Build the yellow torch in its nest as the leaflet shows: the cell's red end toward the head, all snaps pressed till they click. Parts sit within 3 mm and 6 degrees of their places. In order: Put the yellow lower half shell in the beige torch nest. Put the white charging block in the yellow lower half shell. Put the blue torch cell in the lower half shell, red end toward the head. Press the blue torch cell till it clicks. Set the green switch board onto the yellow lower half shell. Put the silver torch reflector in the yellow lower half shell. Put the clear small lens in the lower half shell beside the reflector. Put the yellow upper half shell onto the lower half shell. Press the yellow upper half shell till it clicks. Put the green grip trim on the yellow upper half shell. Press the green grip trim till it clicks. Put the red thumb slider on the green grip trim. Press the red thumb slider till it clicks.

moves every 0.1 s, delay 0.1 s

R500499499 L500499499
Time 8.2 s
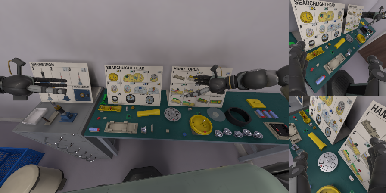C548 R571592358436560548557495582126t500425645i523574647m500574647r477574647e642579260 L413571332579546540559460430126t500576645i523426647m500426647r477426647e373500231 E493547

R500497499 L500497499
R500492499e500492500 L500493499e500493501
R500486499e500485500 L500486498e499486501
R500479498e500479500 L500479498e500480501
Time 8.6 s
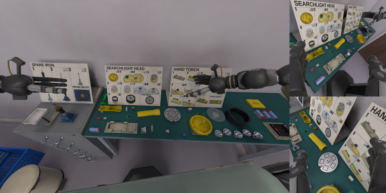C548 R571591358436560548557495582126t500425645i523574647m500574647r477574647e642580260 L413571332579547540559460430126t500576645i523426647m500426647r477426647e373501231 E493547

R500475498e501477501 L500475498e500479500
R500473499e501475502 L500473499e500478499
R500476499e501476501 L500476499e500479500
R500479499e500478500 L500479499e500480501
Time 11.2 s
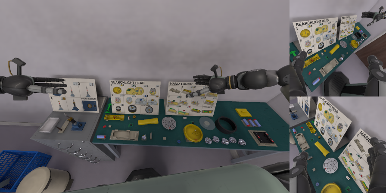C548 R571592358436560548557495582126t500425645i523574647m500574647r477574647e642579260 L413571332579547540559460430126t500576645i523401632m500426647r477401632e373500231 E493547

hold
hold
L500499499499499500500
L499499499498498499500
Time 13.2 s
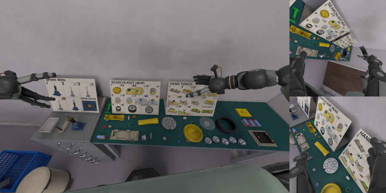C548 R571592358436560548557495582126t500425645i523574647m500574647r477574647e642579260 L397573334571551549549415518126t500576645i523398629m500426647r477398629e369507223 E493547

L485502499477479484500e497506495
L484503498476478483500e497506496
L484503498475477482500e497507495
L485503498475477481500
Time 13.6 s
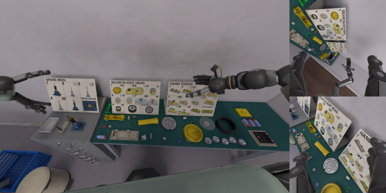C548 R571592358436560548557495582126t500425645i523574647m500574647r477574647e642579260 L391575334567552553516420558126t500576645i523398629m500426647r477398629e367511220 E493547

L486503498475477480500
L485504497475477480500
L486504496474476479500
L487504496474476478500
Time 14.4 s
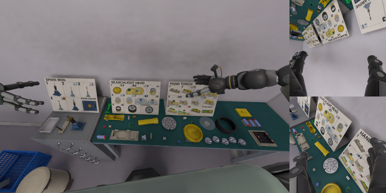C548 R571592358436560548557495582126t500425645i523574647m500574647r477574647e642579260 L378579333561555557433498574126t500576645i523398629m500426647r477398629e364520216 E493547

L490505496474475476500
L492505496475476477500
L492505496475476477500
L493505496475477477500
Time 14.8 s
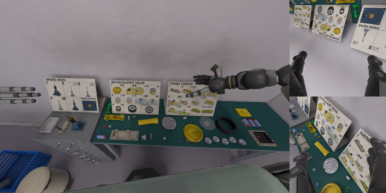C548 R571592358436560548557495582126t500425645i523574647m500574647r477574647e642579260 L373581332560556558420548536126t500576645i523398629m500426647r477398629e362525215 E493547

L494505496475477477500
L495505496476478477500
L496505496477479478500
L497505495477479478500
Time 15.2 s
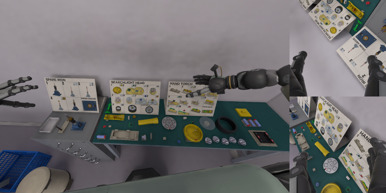C548 R571592358436560548557495582126t500425645i523574647m500574647r477574647e642579260 L370584330559557557439578487126t500576645i523398629m500426647r477398629e361530214 E493547

L497504495477479479500
L498503496478480480500e498507503
L499504497478481480500e498505505
L500504497479482481500e498507505
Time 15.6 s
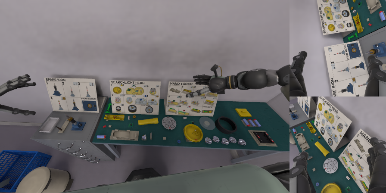C548 R571592358436560548557495582126t500425645i523574647m500574647r477574647e642579260 L369586329560557556475580445126t500576645i523398629m500426647r477398629e360534215 E493547

L500503497480483482500
L500503496481484483500
L500503496482485484500
L501502497483486485500
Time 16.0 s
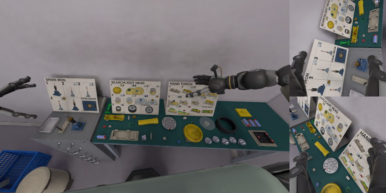C548 R571592358436560548557495582126t500425645i523574647m500574647r477574647e642579260 L368588328562558554513560421126t500576645i523398629m500426647r477398629e359537216 E493547

L501502497484487486500
L502501497486488488500
L502501497486489489500
L502501498487490490500
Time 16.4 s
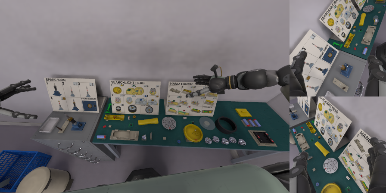C548 R571592358436560548557495582126t500425645i523574647m500574647r477574647e642579260 L369589327563557553540534415126t500576645i523398629m500426647r477398629e358540217 E493547

L501501498489491491500
L501500498491492492500
L502500498492494493500
L502500498493495494500
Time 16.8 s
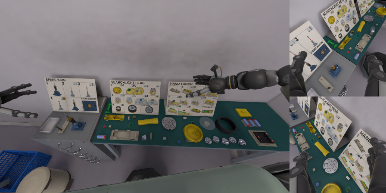C548 R571592358436560548557495582126t500425645i523574647m500574647r477574647e642579260 L369590327564557551555513417126t500576645i523398629m500426647r477398629e358541218 E493547

L501500498495496496500
L501499498496497497500
L501499498497498498500
hold
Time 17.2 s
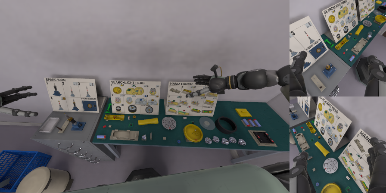C548 R571592358436560548557495582126t500425645i523574647m500574647r477574647e642579260 L369590327565557550561501421126t500576645i523398629m500426647r477398629e358542218 E493547

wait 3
L501499498
hold
L501498498
hold
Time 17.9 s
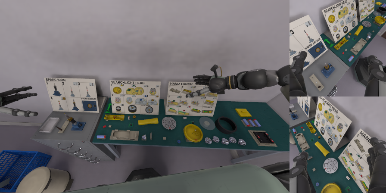C548 R571592358436560548557495582126t500425645i523574647m500574647r477574647e642579260 L369590326565557550561500421126t500576645i523398629m500426647r477398629e358542218 E493547

hold
hold
L501500499 B500498499
B501492495
B502483489
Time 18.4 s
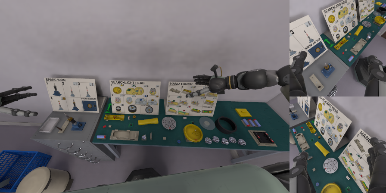C548 R571592358436560548557495582126t500425645i523574647m500574647r477574647e642579260 L369590326565557550561500421126t500576645i523398629m500426647r477398629e358542218 E493547

B502474482
B503465476
B503456471
B504450468
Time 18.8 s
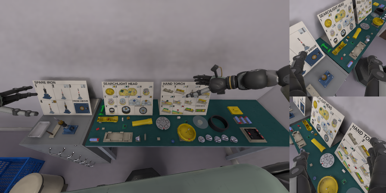C548 R572592358437561548557495582126t500425645i523574647m500574647r477574647e644579260 L370590327565557550561500421126t500576645i523398629m500426647r477398629e359542218 E493547

B504444463
B504440460
L501499498 B504435457
B504432455
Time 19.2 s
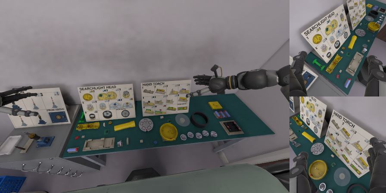C548 R572592357436560548557495582126t500425645i523574647m500574647r477574647e642579260 L370590326565557550561500421126t500576645i523398629m500426647r477398629e358542218 E493547

B504431454
B504430453
B505432454
B505434456
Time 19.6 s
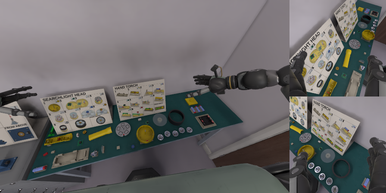C548 R571592357436560548557495582126t500425645i523574647m500574647r477574647e642579260 L369590326565558550561500421126t500576645i523398629m500426647r477398629e357542218 E493547

B504437459
B504441461
B504447464
B503453469
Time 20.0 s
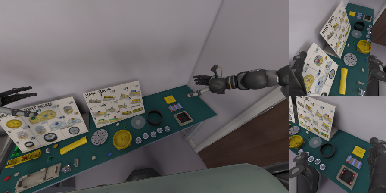C548 R571592357436560548557495582126t500425645i523574647m500574647r477574647e641579260 L369590326565558550561500421126t500576645i523398629m500426647r477398629e357542218 E493547

B503460474
B503468478
B502477484
B501487491
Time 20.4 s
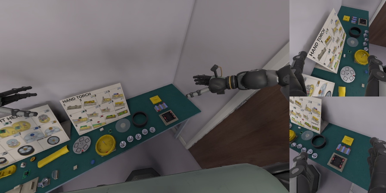C548 R571592357436560548557495582126t500425645i523574647m500574647r477574647e641579260 L369589326565558550561500421126t500576645i523398629m500426647r477398629e356542218 E493547

hold
hold
hold
hold
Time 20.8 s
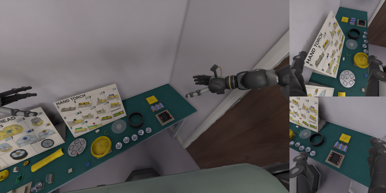C548 R571592357436560548557495582126t500425645i523574647m500574647r477574647e641579260 L369590326565558550561500421126t500576645i523398629m500426647r477398629e357542218 E493547

hold
hold
E508499
E528498
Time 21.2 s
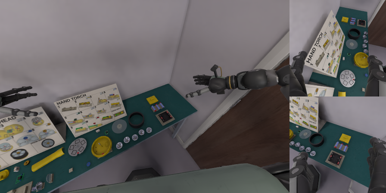C548 R571592358436560548557495582126t500425645i523574647m500574647r477574647e642579260 L369590326565557550561500421126t500576645i523398629m500426647r477398629e357542218 E493547

E558496
E591494
E619491
E640490
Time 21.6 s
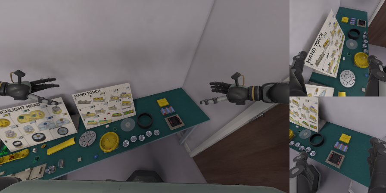C547 R595592341447560560573495569126t500425645i523574647m500574647r477574647e644579231 L391590351574557536544500410126t500576645i523398629m500426647r477398629e357542247 E504546

E652489
E653489
E643489
E624491
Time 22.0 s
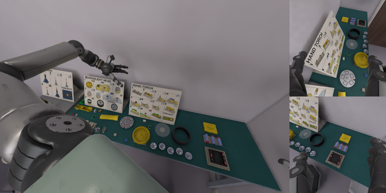C544 R639593266493560579599495513126t500425645i523574647m500574647r477574647e615580148 L480591394581557486483500401126t500576645i523398629m500426647r477398629e392543329 E540544

E598493
E564495
hold
hold
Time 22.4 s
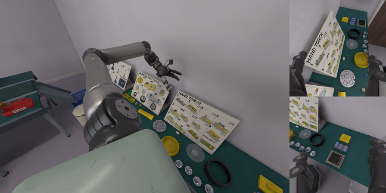C542 R639593200529560574594495467126t500425645i523574647m500574647r477574647e564580106 L554591386566557451440500420126t500576645i523398629m500426647r477398629e447543368 E567542

hold
hold
hold
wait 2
B500503505
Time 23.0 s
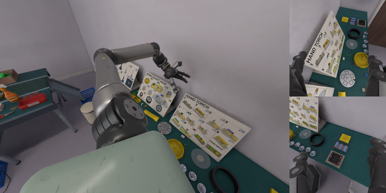C542 R637593193533560573593495462126t500425645i523574647m500574647r477574647e558580103 L561591383563557448437500423126t500576645i523398629m500426647r477398629e453544371 E570542

B499510518
B498519535
B497527549
B497533560
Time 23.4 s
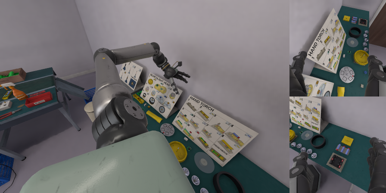C542 R637594194533560573593496462126t500425645i523574647m500574647r477574647e557581105 L561591384563558448436500423126t500576645i523398629m500426647r477398629e452544373 E570542

B496537566
B496536566
B496533561
B497528552
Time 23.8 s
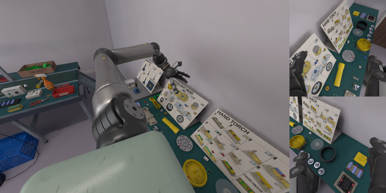C542 R637593193533561573593495462126t500425645i523574647m500574647r477574647e557580102 L561592383563557448437500423126t500576645i523398629m500426647r477398629e453543370 E570542

B498521538
B499511521
hold
hold
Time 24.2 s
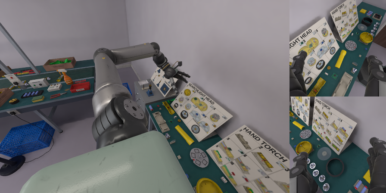C542 R637593192533561572593495462126t500425645i523574647m500574647r477574647e558580101 L562592382563557448437500423126t500576645i523398629m500426647r477398629e454543369 E570542

hold
hold
hold
hold
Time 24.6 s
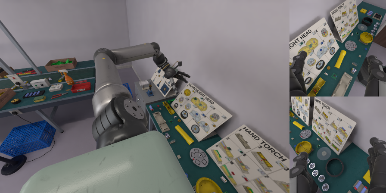C542 R637594193533560573593495462126t500425645i523574647m500574647r477574647e557580104 L561591383563558448437500423126t500576645i523398629m500426647r477398629e453544372 E570542

hold
hold
hold
Ri500502499r500502499
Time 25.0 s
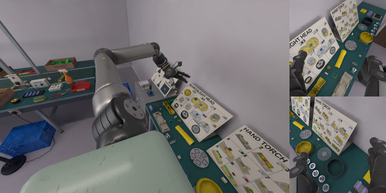C542 R637593193533560573593495462126t500425645i523574647m500574647r477574647e558580103 L561592383563557448437500423126t500576645i523398629m500426647r477398629e454544371 E570542

Ri500510496r500510496
Ri500517491r500517491
Ri500515492r500515492
Ri500516490r500516490
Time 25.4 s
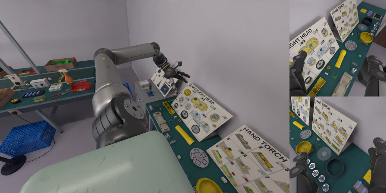C542 R637593193533560573593495462126t500425645i523583643m500574647r477583643e558580103 L561591383563557448437500423126t500576645i523398629m500426647r477398629e453544371 E570542

Ri500515489r500515489
hold
hold
Ri500503497r500503497
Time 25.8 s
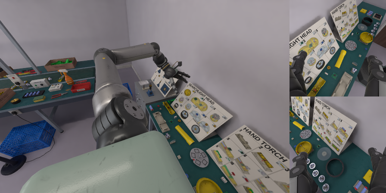C542 R637593193533560573593495462126t500424645i523600631m500574647r477600631e558580103 L561591383563557448437500423126t500576645i523398629m500426647r477398629e453544371 E570542

B501502503
Ri500503497r500503497 B502509511
B505519523
B507529535
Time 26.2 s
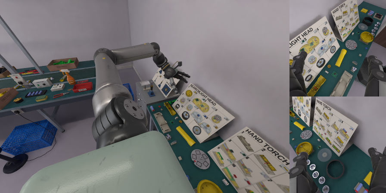C542 R637594194533560573593495462126t500424645i523600632m500574647r477600632e556581103 L561591384563558448437500423126t500576645i523398629m500426647r477398629e454544372 E570542

B510539546
B511547556
B512553563
B513559570
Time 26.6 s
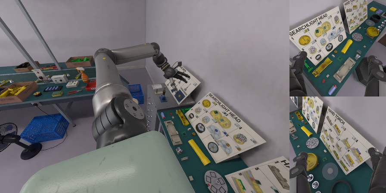C542 R637594194533560573593495462126t500424645i523600632m500574647r477600632e554580099 L561592384563558448437500423126t500576645i523398629m500426647r477398629e457544369 E570542

B513561573
B513563577
B513565579
B513564576
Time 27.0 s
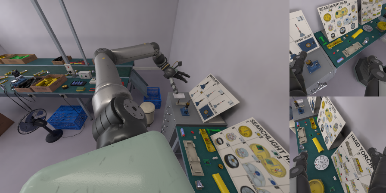C542 R636594193533560573593495462126t500424645i523600632m500574647r477600632e553581098 L561591383563558448437500423126t500576645i523398629m500426647r477398629e457543368 E570542

B513561573
B512556568
B511549560
B510543552
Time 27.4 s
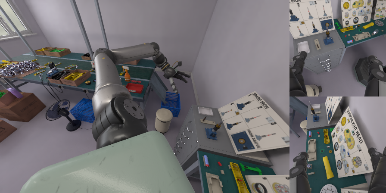C542 R636593193533561572593495462126t500424645i523600632m500574647r477600632e554580097 L561592383563557448437499423126t500576645i523398629m500426647r477398629e456543367 E570542

B508534542
B506525531
B504515519
hold
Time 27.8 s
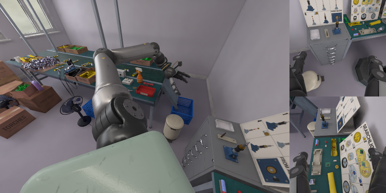C542 R637593192533561572593495462126t500424645i523600632m500574647r477600632e557581100 L562592382563557448436500423126t500576645i523398629m500426647r477398629e454543368 E570542

hold
hold
hold
hold
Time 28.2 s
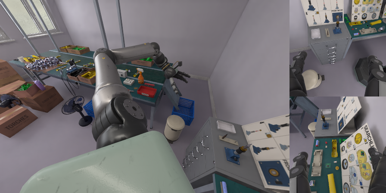C542 R637594193533560573592495462126t500424645i523600631m500574647r477600632e557581104 L561591383563558448436500423126t500576645i523398629m500426647r477398629e453544371 E570542

hold
hold
hold
hold
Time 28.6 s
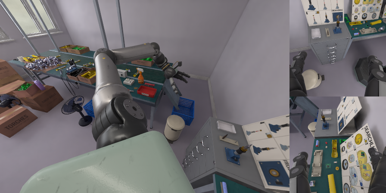C542 R637593193533560573593495462126t500424645i523600631m500574647r477600632e558580102 L561592383563557448437500423126t500576645i523398629m500426647r477398629e454544370 E570542

E498501
E485503
E461507
E431512
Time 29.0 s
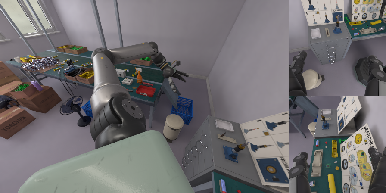C542 R638593198530560574594495465126t500424645i523600631m500574647r477600631e562580105 L557591385565557450439500421126t500576645i523398629m500426647r477398629e449543369 E568542

E401517
E376521
E355524
E342527
